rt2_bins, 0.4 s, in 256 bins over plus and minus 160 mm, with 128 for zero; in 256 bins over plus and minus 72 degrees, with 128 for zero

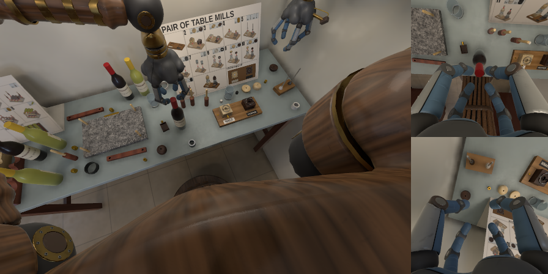R 651 -649 1097, 0 0 -100, 40 92 0, 70, tips 0 -45 179, 45 0 179, 0 45 178, -44 0 179. L 500 -27 1136, 0 0 -100, 74 -67 0, 44, tips 0 32 179, 32 0 179, 0 -31 179, -32 0 179. Base. Camera 92 -24 1621, 36 -13 -92, -34 -94 0

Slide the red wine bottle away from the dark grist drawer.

0 128 128 128 128 128 128 164 128 128 128 128 128 128 128 128 128 128 128 128 128 128 121 128 128 128 198 128 128 128 128 128 128 128 128 128 128 128 128 128 128 128
